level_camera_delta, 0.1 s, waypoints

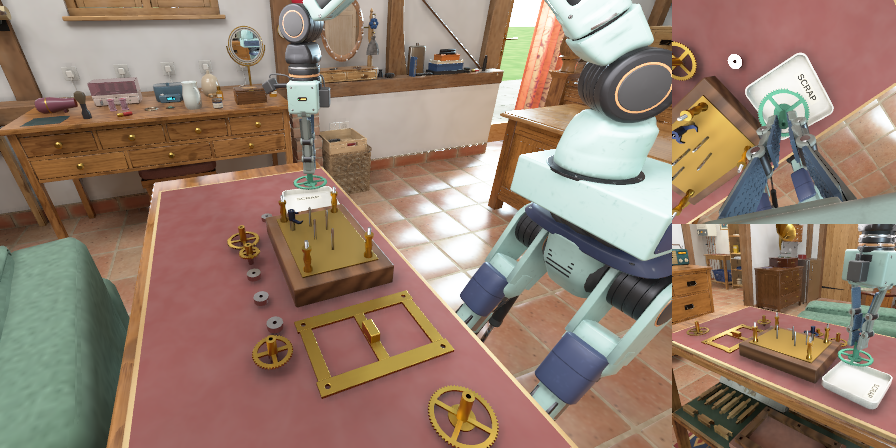R -64 296 765, 0 100 0, 6 0 100, 12. Base. Camera 428, -1 52 86, 100 1 0

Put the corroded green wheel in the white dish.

R498518509500501500496 B500500500
